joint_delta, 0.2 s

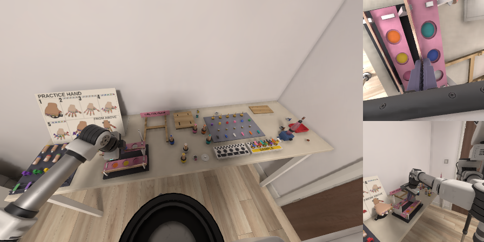R joints -101 88 88 131 101 75 58, 612 217 107, 35 1 -94, 94 3 35, 3. Torso joints 632. Base. Head -10 45. Camera 250 -14 626, 70 -12 -71, -17 -98 0

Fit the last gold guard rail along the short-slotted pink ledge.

R500498504500504498500497 B500500500
